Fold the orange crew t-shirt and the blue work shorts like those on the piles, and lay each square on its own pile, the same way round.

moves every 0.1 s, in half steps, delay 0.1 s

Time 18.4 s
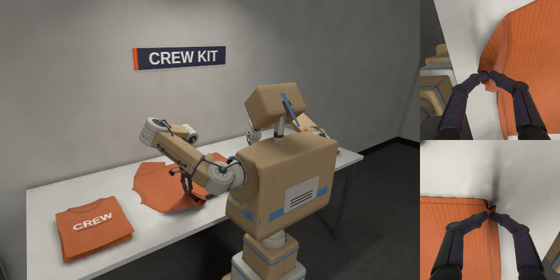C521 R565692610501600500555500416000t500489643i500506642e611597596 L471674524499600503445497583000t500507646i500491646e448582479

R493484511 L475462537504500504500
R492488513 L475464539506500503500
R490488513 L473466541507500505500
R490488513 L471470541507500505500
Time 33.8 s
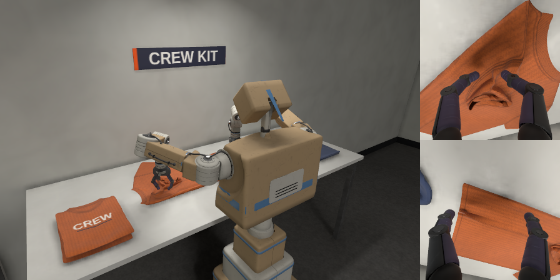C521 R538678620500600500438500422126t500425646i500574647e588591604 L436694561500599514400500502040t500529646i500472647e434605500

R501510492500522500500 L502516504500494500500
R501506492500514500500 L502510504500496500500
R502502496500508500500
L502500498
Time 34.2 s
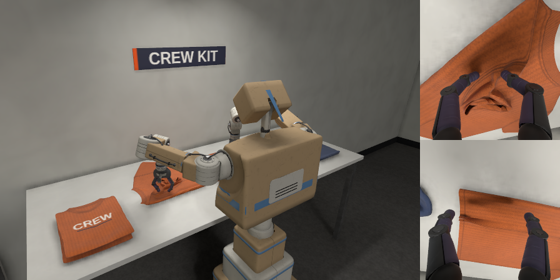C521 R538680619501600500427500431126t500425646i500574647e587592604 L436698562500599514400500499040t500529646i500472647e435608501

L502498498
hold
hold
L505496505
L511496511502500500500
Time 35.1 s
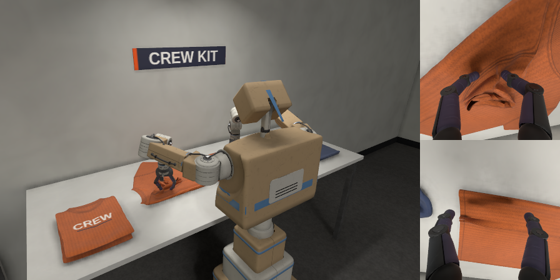C521 R538680619501600500427500432126t500425646i500574647e587592604 L439698567499599516400500498040t500529646i500472647e437609504

L512496532504500500500
L510496531504500498500
L506498531504500500500
L504498533506500501500
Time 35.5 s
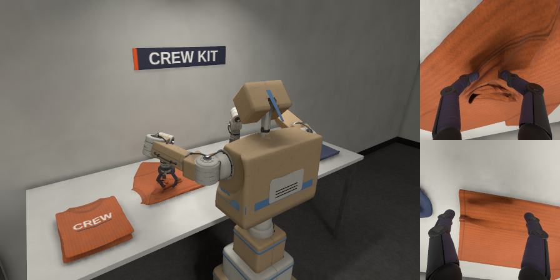C521 R538680619501600500427500432126t500425646i500574647e587592604 L441698574500598518400501498040t500529646i500472647e440609509

L502498532506500501500
L500496532506500501500
L500496532
L500498532504500500500
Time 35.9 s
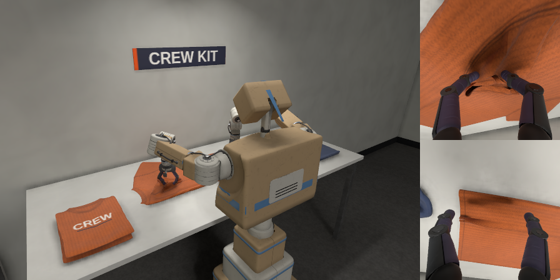C521 R538680619501600500427500432126t500425646i500574647e587592604 L440698581500598521400500498040t500529646i500472647e444611514

L500498532506500501500
L500498532506498501500
L500498532506500501500
L502498532506500501500
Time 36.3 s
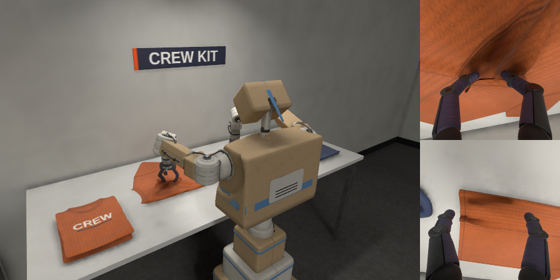C521 R538680619501600500427500432126t500425646i500574647e587592604 L440698588500597524400501497040t500529646i500472647e450612519

L502498530508500501500
L502500530
L501500528506500501500
L503498527506500501500
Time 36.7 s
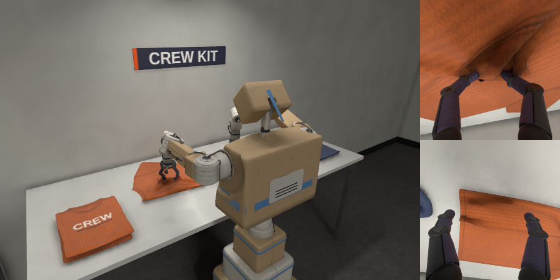C521 R538680619501600500427500432126t500425646i500574647e587592604 L440698596500596528400501498040t500529646i500472647e457615524

L502498516506498503500
L503498510504500502500
L502496502504500500500
L504496496502500500500
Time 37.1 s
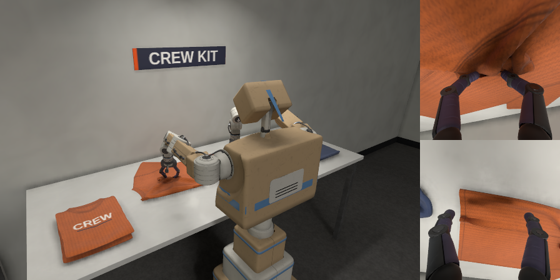C521 R538680619501600500427500432126t500425646i500574647e587592604 L440699600500595530400500498040t500529646i500472647e464619528

hold
L503498492
hold
hold
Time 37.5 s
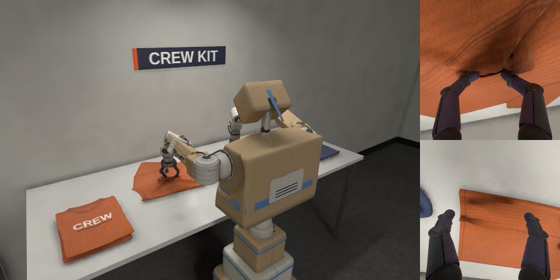C521 R538680619501600500427500432126t500425646i500574647e587592604 L440699600499595531400500498040t500529646i500472647e465619528

hold
hold
L503476488498498500500t500512500i500488500
L502454484496496500500t500524500i500476500
L501432474494492499500t500534500i500466500e483450492
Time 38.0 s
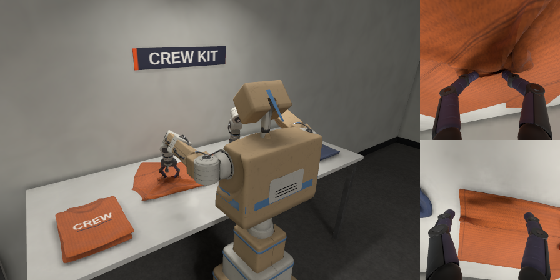C521 R538680619501600500427500432126t500425646i500574647e587592604 L440696600499595530400500497050t500534646i500468647e465618528

L503424460490488497500t500535499i500466500e477442487
L501424444486480496500t500523500i500474499e470438478
L498434427484476496500e461448471
L500448415484476496500t500504500e454456460
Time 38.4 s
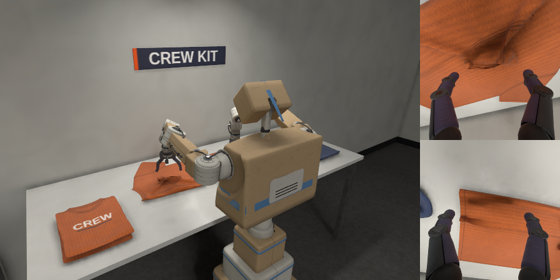C521 R538680619501600500427500432126t500425646i500574647e587592604 L439682593498597523401501486126t500573646i500429647e459606525

R500496496 L499456409484476496500e451452452
L499470405484478496500e456450446
L499474403486480496500e462448445
L501484407488484497500t500499500e468460450
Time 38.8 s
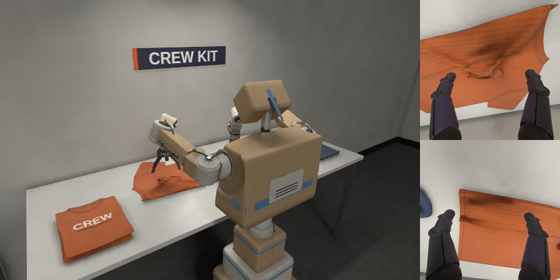C521 R538680619501600500427500432126t500425646i500574647e587592604 L438674575496599514404501470126t500575646i500426647e448596514

L502490418488486497500
L502494436490488497500
L501498454494492497500
L501498474496496498500e497494492
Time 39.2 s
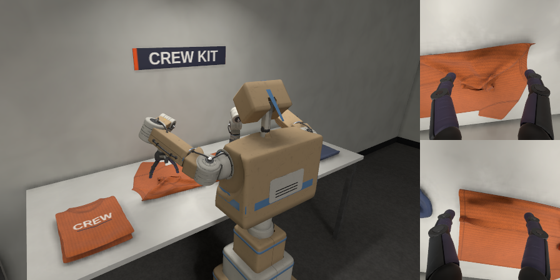C521 R538680619501600500427500432126t500425646i500574647e587592604 L438672561497600508408500461126t500574646i500426647e441590503

hold
hold
hold
L496502496500508500500t500495500i500506500
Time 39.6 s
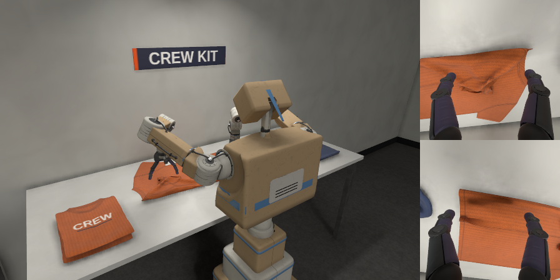C521 R538680619501600500427500432126t500425646i500574647e587592604 L438672559497600507408500461126t500574646i500426647e440588501

L489506493500516500500t500488500i500512500
L481510490498526502500t500488500i500512500
L477512489498532502500t500490500i500511500
L477512489498534502500t500493500i500511500
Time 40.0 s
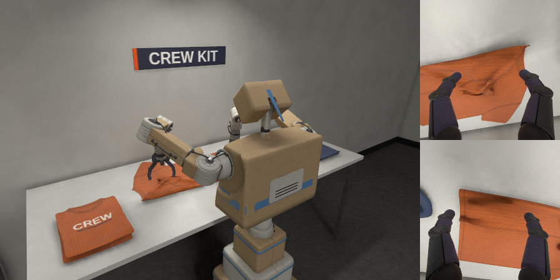C521 R538680619501600500427500432126t500425646i500574647e587592604 L435674558498600506404499473108t500562646i500438647e439589501

L477512489498534500500t500495500i500511500
L477512489498534500500t500495500i500511500
L475514489498536502500t500494500i500511500
L475514489498536502500t500493500i500511500
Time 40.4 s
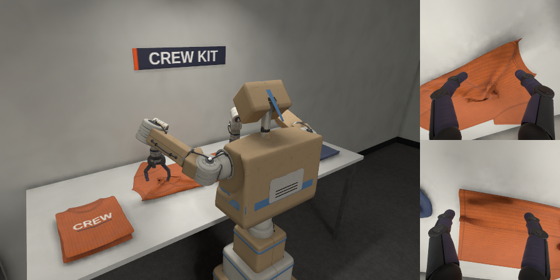C521 R538680619501600500427500432126t500425646i500574647e587592604 L430678556499600505400500497088t500555647i500451647e439590501

L475514489498536502500t500492500i500511500
L475512489498534502500t500492500i500512500
L475512489500534502500t500492500i500512500e499516508
L477512489500534500500t500492500i500510500e497524508
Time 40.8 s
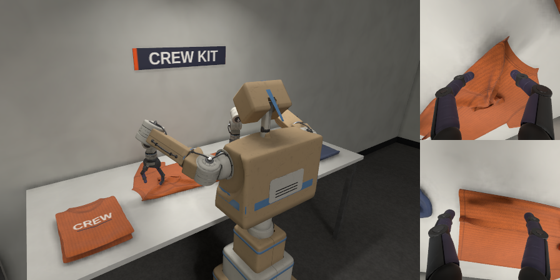C521 R538680619501600500427500432126t500425646i500574647e587592604 L424681554500600503403499523066t500546647i500464647e438592501

L477514487498534500500t500493500i500505500e497526508
L475514489498534502500t500489500i500504500
L475514489498536502500i500501500
L477512489498536502500t500493498i500513497e502524514
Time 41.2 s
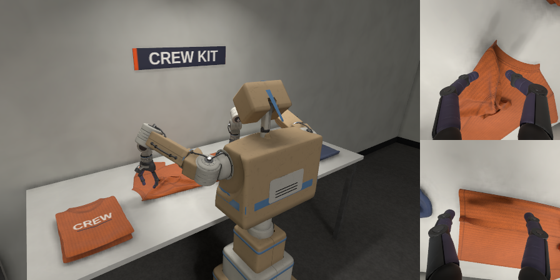C521 R538680619501600500427500432126t500425646i500574647e587592604 L419684552501600502411500546047t500535647i500471647e437595501

L477512489498534502500t500495500i500501500e502526514
L479512489498532502500t500492498i500510497e504522515
L481510492498530502500t500498501i500495501e506520517
L487506492500522502500
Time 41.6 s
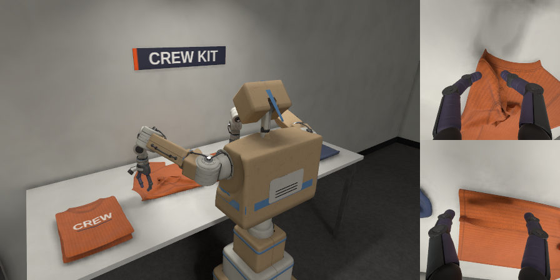C521 R538680619501600500427500432126t500425646i500574647e587592604 L413687550500600500425500566032t500527645i500478645e437599503

L491504493500516500500
Lt500501500
hold
L504498498500500502500
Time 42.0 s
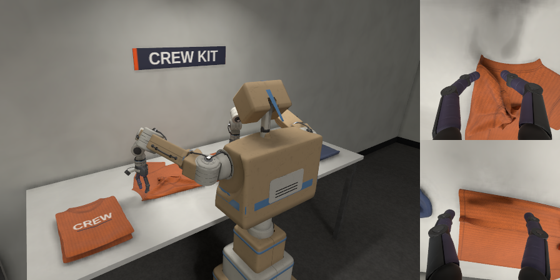C521 R538680619501600500427500432126t500425646i500574647e587592604 L411689549501600500432501573039t500528646i500473647e438601504

hold
hold
L502496496
hold
hold
L504496496
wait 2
